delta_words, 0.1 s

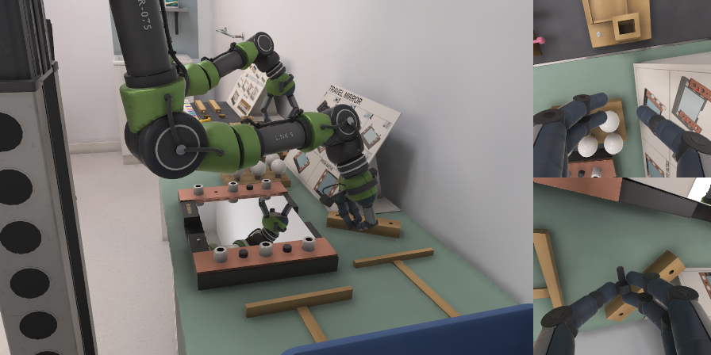R 209 444 869, 15 91 39, -53 -26 80, 7, tips 0 -14 145, 12 13 146, -12 6 146. L 48 353 1359, 0 100 0, 100 0 4, 33, tips 0 25 145, 12 -24 147, -12 -24 146. Base. Camera 505, 1 37 93, 100 -3 0

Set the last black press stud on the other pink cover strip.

R right 3 near 22 tipaway 12 cw 21 tipleft 2 close 7t500504499i500492497m500499500 L right 0 close 1t500500500i500499500m500500500 B500500500
